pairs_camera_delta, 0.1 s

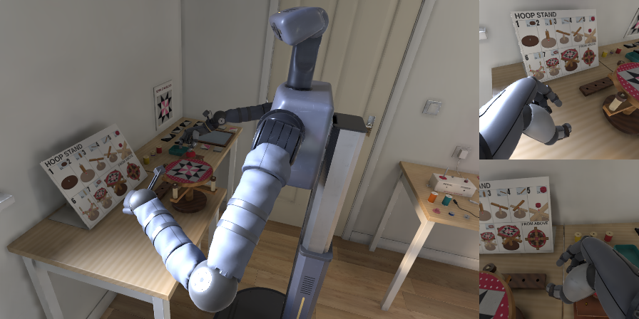R -262 -57 1355, -38 91 -14, -87 -30 40, 21, tips 15 22 125, 15 71 126, 7 44 74, -10 40 66, -21 39 60. L -307 154 954, 18 41 89, 91 26 -31, 20, tips 15 -22 124, 15 -71 125, 7 -43 74, -10 -40 66, -22 -39 60. Base. Camera 1650, 8 -88 -48

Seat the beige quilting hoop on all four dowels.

R: position x=+1 y=+0 z=+0 rotation rx=+0.2 ry=+0.1 rz=+0.1 grip=+1 thumb thumb_x=+0 thumb_y=+0 thumb_z=+0 index index_x=+0 index_y=+0 index_z=+0 middle middle_x=+0 middle_y=+0 middle_z=+0 ring ring_x=+0 ring_y=+0 ring_z=-1 little little_x=+0 little_y=+0 little_z=+0 | L: position x=-14 y=+22 z=-36 rotation rx=-0.1 ry=+1.0 rz=+0.3 grip=+1 thumb thumb_x=+0 thumb_y=+0 thumb_z=+0 index index_x=+0 index_y=+0 index_z=+0 middle middle_x=+0 middle_y=+0 middle_z=+0 ring ring_x=+0 ring_y=+0 ring_z=+0 little little_x=+0 little_y=+0 little_z=+0 | base forward=+0 left=+0 turn_left=+0.0
